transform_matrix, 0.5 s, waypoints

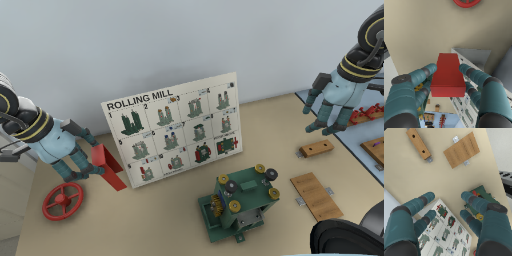R 333 -398 1130, 0 0 -100, -87 50 0, 43, tips 18 -30 131, 19 30 131, -19 30 131, -19 -30 131. L 395 146 1089, -1 -25 -97, 99 12 -4, 36, tips 19 26 131, 19 -26 131, -19 -34 132, -19 35 132. Base. Camera 125 -22 1481, 60 -17 -78, -28 -96 0
right matrix: -0.498 -0.867 0.003 0.333 -0.867 0.498 0.002 -0.398 -0.003 -0.002 -1.000 1.130; gripper: 0.043; thumb: 0.018 -0.030 0.131; index: 0.019 0.030 0.131; middle: -0.019 0.030 0.131; ring: -0.019 -0.030 0.131
left matrix: -0.129 0.992 -0.008 0.395 0.961 0.123 -0.248 0.146 -0.245 -0.040 -0.969 1.089; gripper: 0.036; thumb: 0.019 0.026 0.131; index: 0.019 -0.026 0.131; middle: -0.019 -0.034 0.132; ring: -0.019 0.035 0.132
base: 0.000 0.000 0.000

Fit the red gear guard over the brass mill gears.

right matrix: -0.498 -0.867 0.004 0.334 -0.867 0.498 0.003 -0.399 -0.004 -0.002 -1.000 1.130; gripper: 0.044; ring: -0.019 -0.031 0.131
left matrix: -0.033 0.997 -0.072 0.271 0.946 0.008 -0.323 -0.026 -0.322 -0.078 -0.944 1.040; thumb: 0.019 0.027 0.131; middle: -0.019 0.012 0.113; ring: -0.019 -0.011 0.113
